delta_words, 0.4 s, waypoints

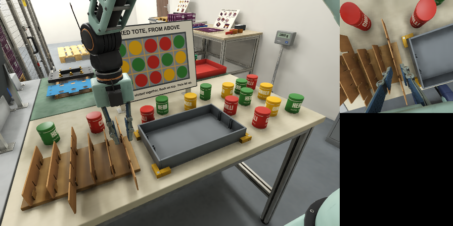R -156 353 444, 0 100 0, 92 0 38, 28. Base. Camera 436, -2 53 85, 100 4 0

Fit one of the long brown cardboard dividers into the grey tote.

R down 23 tipaway 0
